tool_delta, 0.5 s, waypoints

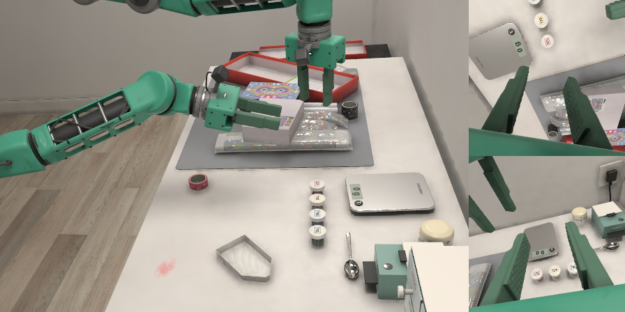R 39 483 931, 96 26 -12, -12 0 -99, 46. L 120 488 1001, 0 100 0, -78 0 63, 45. Camera 1474, -5 52 86, 99 10 0

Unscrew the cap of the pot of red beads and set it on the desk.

R377500533 L499500628
